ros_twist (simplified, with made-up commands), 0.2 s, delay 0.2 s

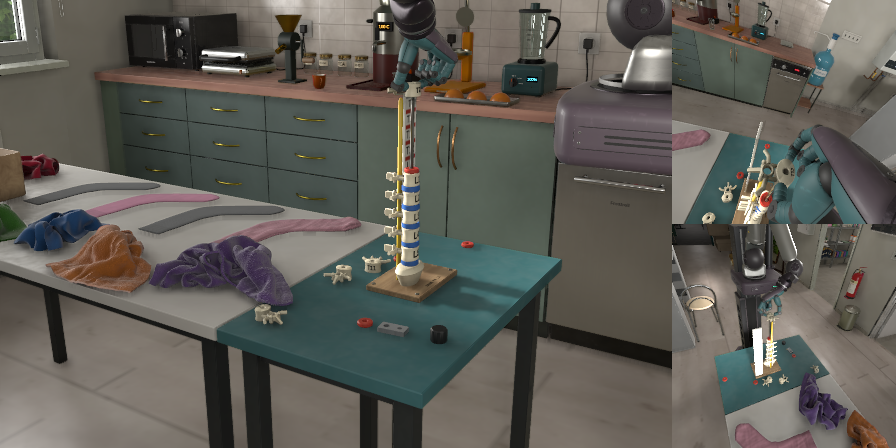R 440 -84 363, 31 -11 -94, -33 -94 0, 17, tips 17 25 107, 17 68 108, 7 45 62, -10 43 56, -22 41 51. Base. Camera -64 1127 561, 45 -83 -32, -88 -47 -1

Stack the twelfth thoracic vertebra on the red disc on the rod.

twist: {linear: {x: 0.003, y: -0.001, z: -0.090}, angular: {x: 0.00, y: 0.00, z: 0.00}}
gripper: {position: 0.002}
thumb: {thumb_x: 0.000, thumb_y: 0.000, thumb_z: 0.000}
index: {index_x: 0.000, index_y: 0.000, index_z: 0.000}
middle: {middle_x: 0.000, middle_y: 0.000, middle_z: 0.000}
ring: {ring_x: 0.000, ring_y: 0.000, ring_z: 0.000}
little: {little_x: 0.000, little_y: 0.000, little_z: 0.000}
cmd_vel: {linear: {x: 0.000, y: 0.000}, angular: {z: 0.00}}
